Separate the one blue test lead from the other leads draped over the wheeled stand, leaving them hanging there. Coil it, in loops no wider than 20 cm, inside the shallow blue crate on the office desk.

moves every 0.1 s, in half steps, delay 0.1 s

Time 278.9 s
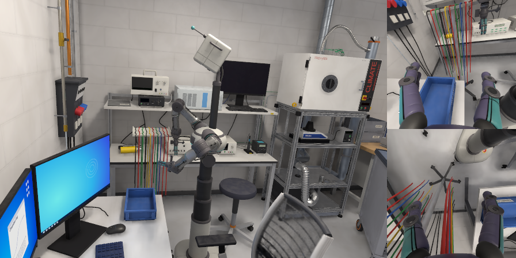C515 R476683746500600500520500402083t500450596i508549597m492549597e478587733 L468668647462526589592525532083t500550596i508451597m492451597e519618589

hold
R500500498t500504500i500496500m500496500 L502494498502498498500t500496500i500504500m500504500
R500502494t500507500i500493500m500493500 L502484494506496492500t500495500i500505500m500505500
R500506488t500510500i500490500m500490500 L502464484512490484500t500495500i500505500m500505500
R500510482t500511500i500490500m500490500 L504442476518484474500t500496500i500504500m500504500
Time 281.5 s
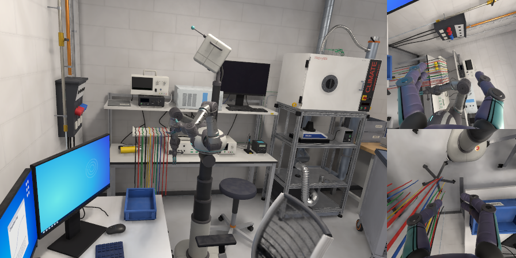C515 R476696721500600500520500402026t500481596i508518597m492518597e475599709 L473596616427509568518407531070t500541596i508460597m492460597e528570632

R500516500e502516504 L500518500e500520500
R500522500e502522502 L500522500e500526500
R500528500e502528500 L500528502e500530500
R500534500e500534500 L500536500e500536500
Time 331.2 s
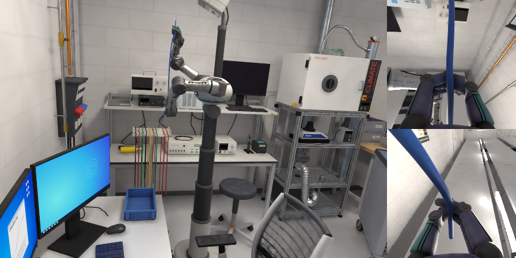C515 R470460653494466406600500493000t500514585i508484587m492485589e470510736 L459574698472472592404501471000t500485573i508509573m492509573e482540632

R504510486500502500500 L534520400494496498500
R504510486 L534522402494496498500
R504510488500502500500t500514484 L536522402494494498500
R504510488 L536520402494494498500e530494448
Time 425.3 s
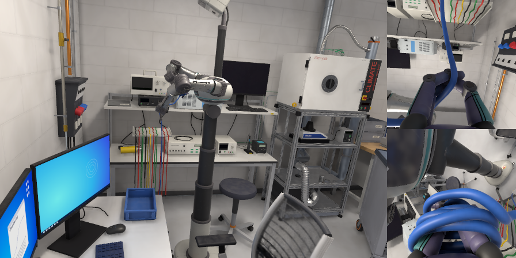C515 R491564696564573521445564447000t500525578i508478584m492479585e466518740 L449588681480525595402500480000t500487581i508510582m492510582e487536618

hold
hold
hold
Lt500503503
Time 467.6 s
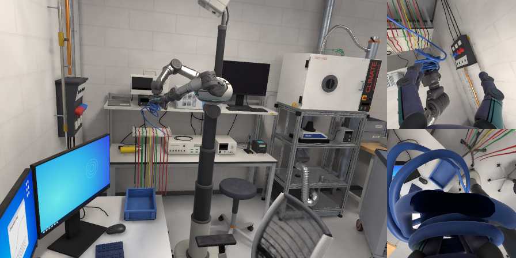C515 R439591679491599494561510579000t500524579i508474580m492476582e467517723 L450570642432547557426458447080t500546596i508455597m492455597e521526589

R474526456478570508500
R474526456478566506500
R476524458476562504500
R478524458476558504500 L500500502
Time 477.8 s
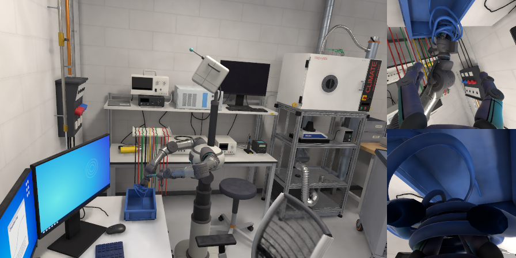C515 R426728655467591474592525470000t500525579i508474579m492477583e470660704 L449692642432546557427458446080t500546596i508455597m492455597e521649588

R502538500e500538500 L500538502e500538500
R502538500i500502502e500538500 L500538502e500538500
R500536500e500538500 L502538500e500538500
R500532500e500534500 L502532500e502532500
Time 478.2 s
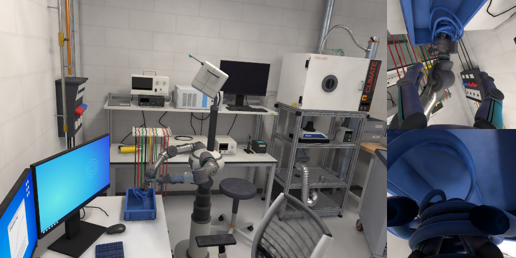C515 R426736655467591474592525470000t500524579i508474579m492477583e470668704 L449700642432546557427458446080t500546596i508455597m492455597e521657589

R500522502e498522502 L500522500e500520504
Le498508504
hold
Ri500502503
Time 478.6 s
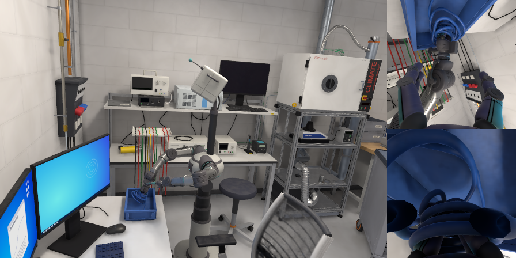C515 R426740655467591474592525470000t500524579i508474579m492477583e470673704 L449704642432546557427458446080t500546596i508455597m492455597e521662589

hold
hold
hold
R500500500502496500500i500502502
R500500500504490502500
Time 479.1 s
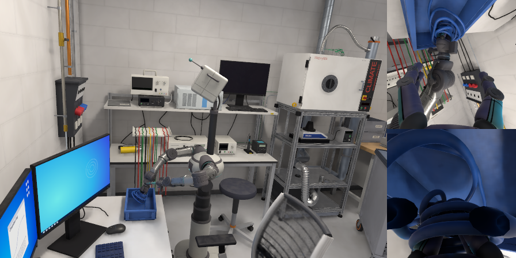C515 R426740655467591474592525471000t500524579i508474579m492477583e470674704 L449704642432546557427458446080t500546596i508455597m492455597e521662589

R502502500506482506500
R502504500510474508500
R500506500514464510500
R500506500516458512500
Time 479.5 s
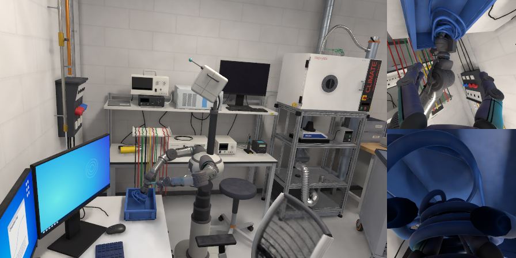C515 R426741655467591474594531488000t500524579i508474579m492477583e470674704 L449704642432546557427458446080t500546596i508455597m492455597e521662589

R502506498516454514500
R502506498516452514500
R502508500518454514500
R502508500518456514500
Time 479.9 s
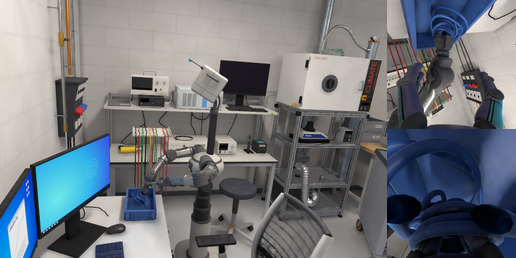C515 R426743655467591474589539525000t500524579i508474579m492477583e470676704 L449704642432546557427458446080t500546596i508455597m492455597e521662589

R500506500514462510500
R500504500510470508500
R502502500508478506500
R502500500506486504500
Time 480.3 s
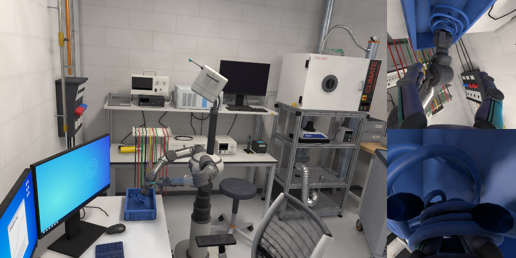C515 R426744654467591474574542553000t500524579i508474579m492476582e470679705 L449704642432546557427458446080t500546596i508455597m492455597e521662589

hold
hold
hold
R500500500i500502503 L500502502t500497500i500501500m500501500
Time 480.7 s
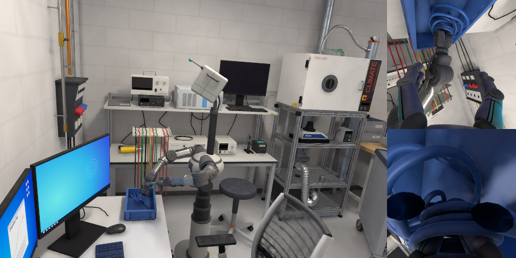C515 R426744654467591475573542555000t500524579i508474579m492476582e470679705 L449704642432546557427458446080t500546596i508455597m492455597e521662589

Rt500493505i500510508m500506503 L498508504t500495501i500503501m500503501
Rt500480512i500523514m500519510 L494516508t500481502i500514502m500514502
Rt500466517i500536517m500532514 L492522510t500499500i500502500m500502500
Rt500464517i500537517m500532513 L490526512t500489501i500509501m500509501
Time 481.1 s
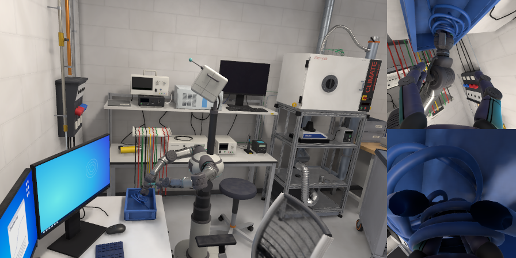C515 R426744654467591475573542555000t500523579i508478581m492480584e470679705 L448708643432546557427458446061t500535598i508463598m492463598e519667588

Rt500457517i500541517m500536513 L488530514t500508498i500495498m500495498
Rt500453517i500546516m500540512 L488532516
Rt500456517i500551515m500544511 L488532516
Rt500455517i500553513m500547509 L488532516
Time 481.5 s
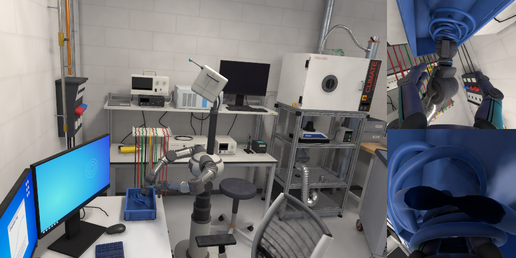C515 R426744654467591475573542555000t500523577i508483584m492487588e470679705 L446714646432546557427458446070t500541596i508459597m492459597e517674589

Rt500456517i500552511m500546507 L486532516i500499500m500499500
Rt500454518i500550509 L484530516
Rt500455519 L484526518
Ri500545506 L482524520
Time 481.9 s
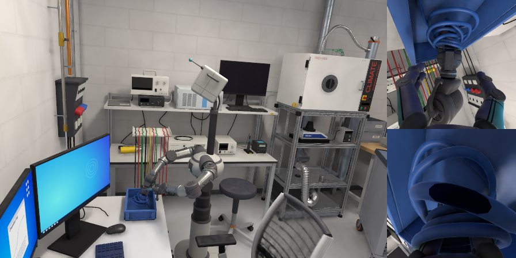C515 R426744654467591475573542555000t500526572i508496591m492500594e470679705 L442721650432546557427458446074t500543596i508458597m492458597e511683592

Ri500544505 L478522520
L478518520
Rt500454522 L478514520
Rt500454521i500541503 L480512516
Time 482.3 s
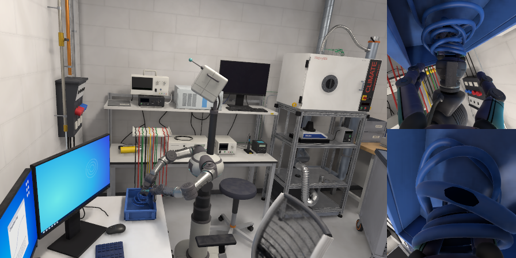C515 R426744654467591475573542555000t500526573i508499594m492503596e470679705 L437726655432546557427458446074t500543596i508458597m492458597e506687597

Ri500541503m500530500 L484512514
Rm500529499 L488508512
Ri500541502 L490506510
L494504506
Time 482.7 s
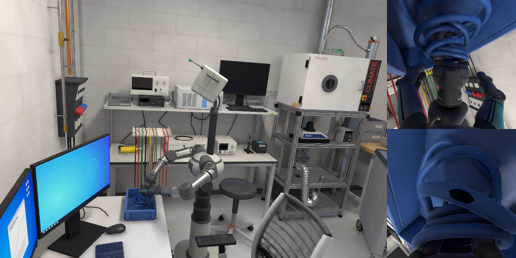C515 R426744654467591475573542555000t500526573i508500594m492504596e470679705 L434728657432546557427458446074t500543596i508458597m492458597e503689599

Rm500528499 L496502502
Rt500454522
Rt500454521
Rm500527499
hold
Rt500451522
Rm500527499
Rt500454521
Rt500454520
Rm500526499
Rt500453522
Rt500454521 L500500502
Rt500453521
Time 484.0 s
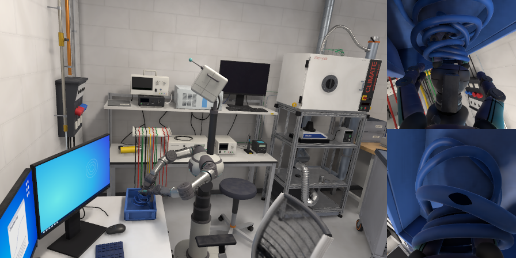C515 R426744654467591475573542555000t500526573i508501595m492503595e470679705 L433728657432546557427458446074t500543596i508458597m492458597e503689600

Rt500454521m500526499
Rt500453521
Rt500454521
Rt500453521
Rt500454521
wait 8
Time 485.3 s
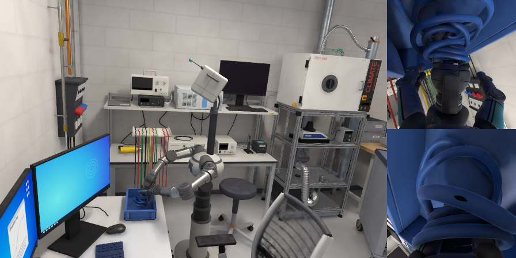C515 R426744654467591475573542555000t500528572i508502595m492505595e470679705 L433728658432546557427458446074t500543596i508458597m492458597e503689600

Rm500524498
Rt500452520
Rt500454520
Rt500451521
Rt500452522
Rt500450522
Rt500451521i500538501
Rt500452521m500525499
Rt500451521
Rt500453522
Rt500451522
Rt500453522
hold
hold
Ri500539501
hold
hold
hold
Rm500526499
hold
hold
Ri500539501
hold
Ri500540501
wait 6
Rm500526499
hold
hold
Ri500540501
hold
hold
Ri500540501
hold
hold
hold
hold
hold
Rm500525499
Ri500539501
Rt500453521
hold
hold
Rm500524498
Ri500538500
hold
hold
Ri500538501
hold
hold
Rt500452522
Lt500497500i500502500m500502500
R502494502 Lt500494500i500505500m500505500
R504490502 Lt500495500m500505500
R504488504 Lt500499500i500501500m500501500
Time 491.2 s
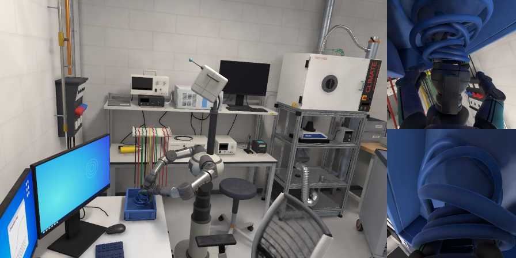C515 R426744655467591474573542555000t500528572i508503595m492506595e469677705 L433728658432546557427458446067t500539596i508461597m492461597e503689600

R506486504 L502500500t500487501i500511501m500511501
R506484504 Lt500502500i500502500m500502500
R506484506i500538501 L502502500498500500500t500499500i500503500m500502500
R506482504 Lt500485498i500517500m500513499
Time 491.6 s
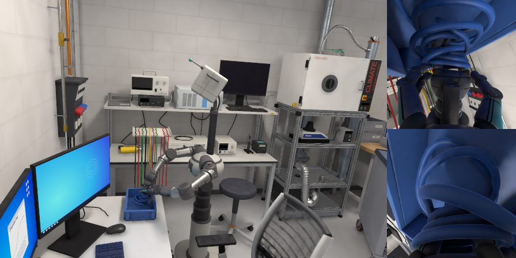C515 R427742655467591474572542555000t500528572i508503595m492506595e469675706 L433728658432546557427458446057t500533597i508463597m492467597e503689600

R504484504 Lt500501500i500502501m500498500
R504486504 Li500501501
Rt500451522 Lt500509500m500493500
Lt500505499i500502501
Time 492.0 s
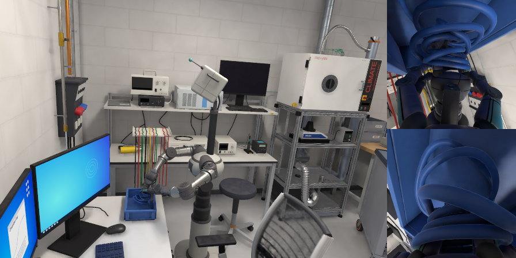C515 R428741656466590474572543554000t500528572i508503595m492506595e469673706 L434727658432546558426459446057t500533597i508462596m492467597e503688600

Rt500452522 Lt500502499m500499499
Rt500451522
Lt500499500i500503501
Rt500452522
Rt500451522
hold
Rt500452522 Li500504501
Rt500451522
Li500504502
Rt500452522
Rt500451522
hold
Rt500452522 Li500505501
Rt500451522
hold
Rt500452522i500537501
Rt500451522
hold
Rt500452522 Li500505501
Rt500451522 L496508494
hold
Rt500452522 Li500506501
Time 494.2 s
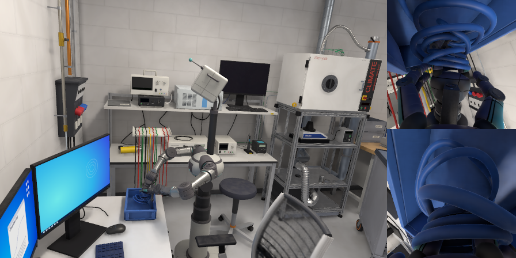C515 R428741656466590474572543554000t500528572i508503595m492506595e469672706 L434727658433546558426460446062t500537596i508463597m492464596e503688600

R504490502t500451522i500538501
hold
Rt500452522
Rt500451522 Li500507501
Rt500452522
hold
Li500508502
hold
hold
hold
hold
hold
Li500509501
hold
hold
hold
hold
Li500509501
hold
hold
hold
hold
Li500510501
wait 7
Li500510501
hold
hold
Rt500466520i500518503m500510500
Rt500488503i500494494m500491494
Rt500489500i500495495
Li500510501
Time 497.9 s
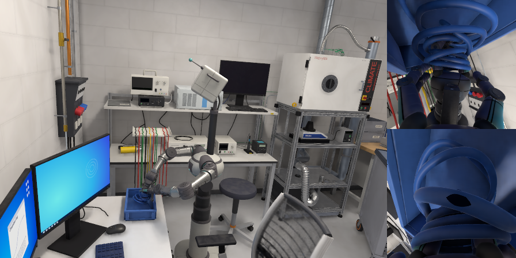C515 R428740656466590474572543554000t500525572i508493589m492496592e469672706 L434727658432546558426459446061t500537596i508464597m492464596e503688600

Rt500493501
hold
Li500508501
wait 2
Rt500495498i500513509m500510505
Li500507501
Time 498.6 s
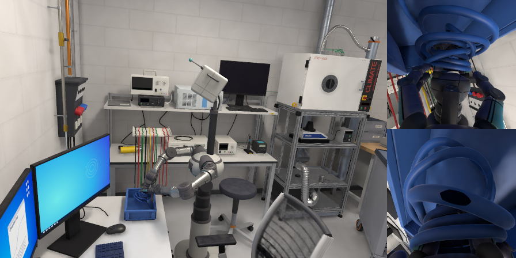C515 R428740656466591474572542555000t500523571i508489586m492493590e469672706 L434727658432546558426459446061t500537596i508465597m492464596e503688600

hold
hold
hold
Li500506501
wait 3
L498508496500498498500t500497500i500505500m500504500
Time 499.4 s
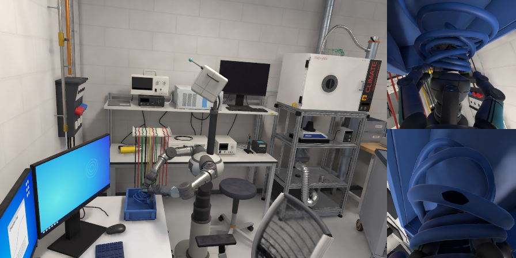C515 R428740656466591474572543555000t500523570i508491590m492496593e469672706 L434727658432546558426459446061t500537596i508465597m492464596e503688600

L498508498502498494500t500494501m500506501
R504490502 L498508498502500492500t500478498i500517499m500517500
R504488502 L500508498504500492500t500499500i500502500m500501500
R504486502 L500508498504500492500t500490499i500511500m500508499
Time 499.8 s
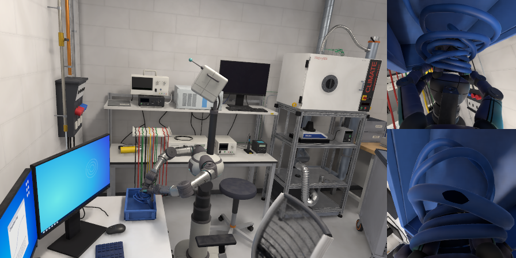C515 R428740656466591474572542555000t500523570i508492590m492496593e469672706 L434727658435547559424465445053t500532596i508466596m492470597e501686600

R504484502 L500508498504500492500t500479496i500520498m500517497
R504482502 L500510498504498492500t500475496i500523498m500520497
R502480502i500511505 L500512498504498492500t500481497i500520498m500516498
R502480502 L500512498504498492500t500487499i500516499m500512499
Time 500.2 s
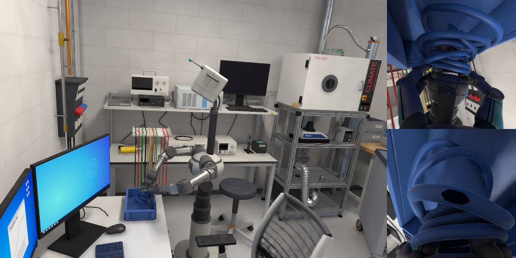C515 R429740656468591476573540556000t500523570i508492590m492496593e469671707 L434727659437548561423470444052t500531595i508465596m492470597e500683600

R500480500 L500514498502498492500t500490500i500514500m500510500
R500480500 Lt500493500i500512500m500508499
Lt500495501i500510501m500507500
R500500500500500500500 L500500500500500500500t500497501i500509501m500506500
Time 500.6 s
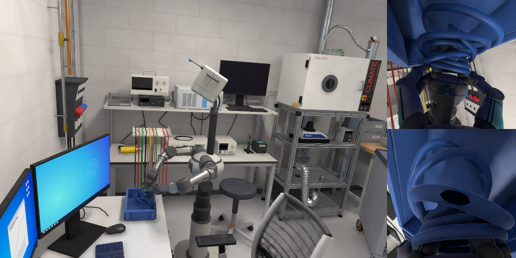C515 R429739657468592476573540556000t500524570i508492590m492496593e468671707 L434726659438548562422472444053t500531595i508465596m492469597e500681601

hold
Li500507500
hold
L500500500
Lt500498500i500504500m500506500
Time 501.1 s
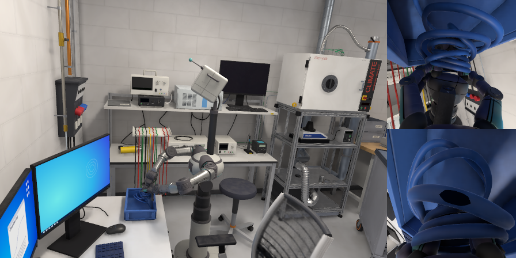C515 R429740657469592476573539556000t500524570i508492590m492496593e468671707 L434726659438548562422471444051t500531596i508470597m492468597e500681601

L500500500502500496500m500505500
L500502500504500494500t500499500i500503500
L498504500506500492500
L498504500508500488500i500502500m500505500
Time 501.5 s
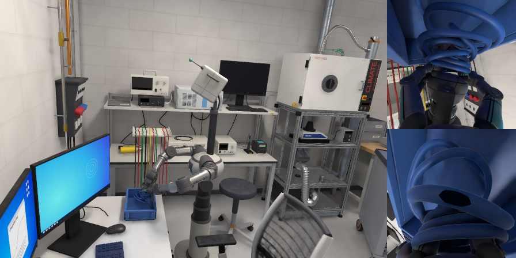C515 R429740657469592476573539556000t500524570i508492590m492496593e468671707 L434726659439548563421474444051t500531596i508470597m492468597e499679601

L500506500508498488500t500502501i500498500m500501500
L500508498508498488500t500503501i500498500m500501500
L500508498508500488500t500504501i500498500
L500508498508500488500
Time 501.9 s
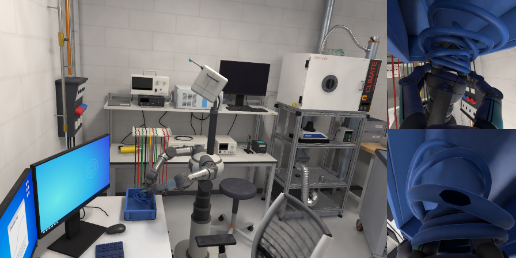C515 R429740657470592477573538556000t500523570i508492590m492496593e468672707 L434727659443549566420484442053t500530596i508467597m492465597e496673604

L500510498506498490500t500505501m500504500
L500510498504498492500t500506501m500506500
L500510500504500492500t500507500i500501499
Lt500508500m500508499
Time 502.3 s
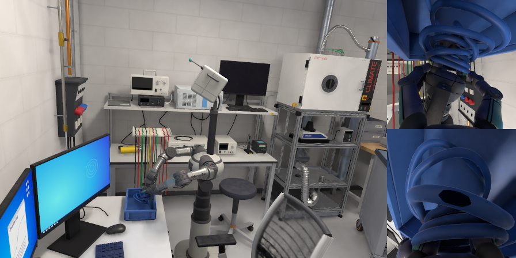C515 R429741657470593477574538556000t500524570i508492590m492496593e468672707 L434727659444549567420488442053t500529596i508466597m492463597e495672605

Lt500509500m500509499
Lm500509500
Ri500504499m500499496 Lt500510500i500501500m500510500
Ri500498493m500495493 Lm500510500
Ri500498493m500495493 Lt500510501i500502501m500511500
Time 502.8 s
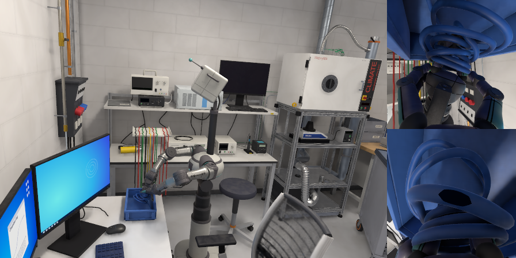C515 R429741657470593477574537556000t500523570i508491588m492495592e468673707 L434727659445549568419488442053t500530595i508467596m492464596e494671606

Ri500499492m500497492 Lt500511501m500511500
Rm500497492 Lm500512500
L500508498t500511500m500512500
Rm500497492 Lm500512500
Lt500511499m500513499
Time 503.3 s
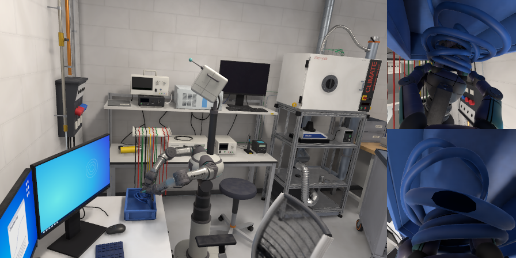C515 R429741657471593478574537556000t500524570i508489583m492492588e468673707 L434727659445549568419488442053t500531596i508468597m492466597e494671606

hold
Lm500513499
hold
Rm500497492 Li500500499m500513500
hold
Rt500496500i500501497m500498494 Lm500514500
Rt500498502i500501499m500498495 Lm500514499
Rt500501507i500503507m500501504 Li500500501
Rt500503512i500511515m500508511 Lm500514499
Rt500503515i500516517m500513512 Lm500514499
